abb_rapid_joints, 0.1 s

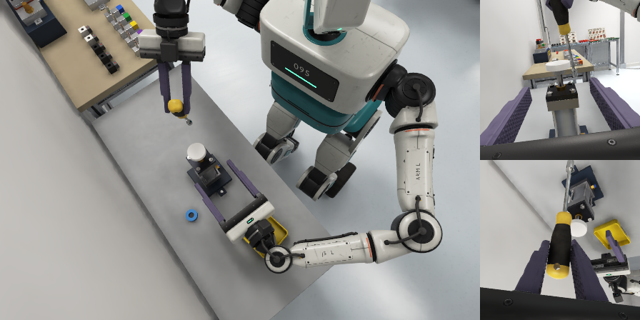R joints 140 51 -94 113 -67 83 26, 428 -150 319, 48 25 -84, -61 78 -11, 33. L joints 79 39 -91 82 -2 59 -100, 475 -17 171, -20 -98 0, -98 20 1, 90. Torso joints 245. Base. Camera 592 265 961, -23 -31 -92, -66 75 -9
T_ROB_R: MoveAbsJ [139.8,51.2,-94.1,113.1,-67.0,82.7,26.4], vmax, fine, tool0;
T_ROB_R: g_MoveTo 32.6;
T_ROB_L: MoveAbsJ [79.3,39.5,-91.1,81.8,-1.9,59.3,-99.8], vmax, fine, tool0;
T_ROB_L: g_MoveTo 90.3;
Set_torso [244.6];
Set_base [0.0,0.0,0.0];

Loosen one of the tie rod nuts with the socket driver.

T_ROB_R: MoveAbsJ [144.4,55.3,-92.6,121.8,-69.6,75.0,34.7], vmax, fine, tool0;
T_ROB_R: g_MoveTo 0.3;
T_ROB_L: MoveAbsJ [79.5,39.5,-91.1,81.9,-1.9,59.1,-99.7], vmax, fine, tool0;
Set_torso [243.4];
